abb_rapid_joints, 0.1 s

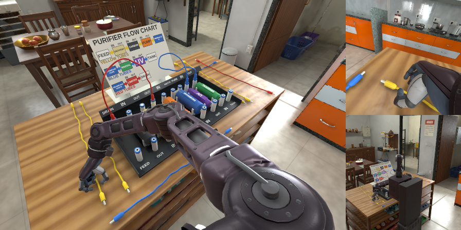R joints 67 22 -95 64 124 -62 -48, 445 10 32, -49 4 -87, 11 99 -2, 15, tips 14 20 91, 14 59 91, 5 37 62, -9 34 55, -18 33 50. Torso joints 752. Base. Head -41 46. Camera 113 -54 615, 53 -45 -72, -65 -76 0
MoveAbsJ [66.7,21.6,-94.6,64.4,124.2,-61.8,-48.4], vmax, fine, tool0;
g_MoveTo 15.3;
Set_thumb [14.2,20.1,90.6];
Set_index [14.0,59.3,91.2];
Set_middle [5.3,36.7,62.4];
Set_ring [-8.5,33.7,55.3];
Set_little [-18.1,33.0,49.7];
Set_torso [752.5];
Set_base [0.0,0.0,0.0];
Set_head [-40.7,45.7];

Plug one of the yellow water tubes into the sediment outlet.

MoveAbsJ [65.3,22.7,-95.2,67.6,122.9,-59.2,-47.1], vmax, fine, tool0;
g_MoveTo 15.2;
Set_thumb [14.2,20.3,90.6];
Set_index [14.0,59.2,91.3];
Set_middle [5.2,36.7,62.1];
Set_ring [-8.6,33.6,55.3];
Set_little [-17.8,32.9,49.5];
